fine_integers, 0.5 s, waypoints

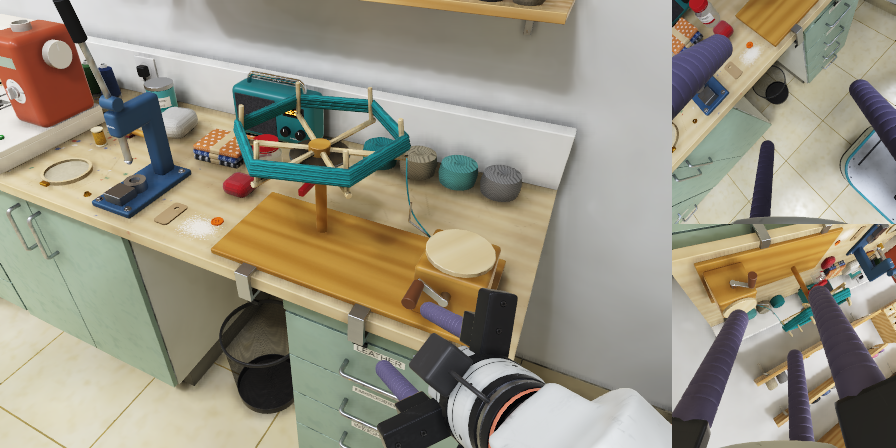R 525 -484 1068, 62 53 -58, -73 66 -17, 64. L 501 198 1126, 62 -47 -63, -62 -79 -2, 116. Camera 227 -542 1452, 70 36 -61, 45 -89 0
52529,-48436,106788,-9795,19748,2818,6445,50116,19786,112553,24747,-8706,11919,11600

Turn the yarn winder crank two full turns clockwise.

63221,-42521,94384,-10391,20048,-4745,6445,50099,19837,112497,24731,-8702,11933,11600
